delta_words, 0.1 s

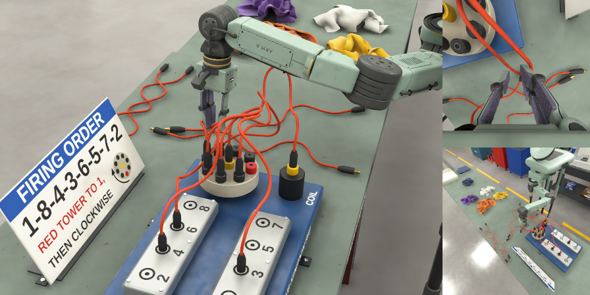R -13 786 1257, -3 100 -7, -82 1 57, 26. Base. Camera 911, 0 57 82, 100 0 0

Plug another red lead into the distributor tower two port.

R left 5 up 1 away 8 cw 20 tipright 1 open 1 B500500500
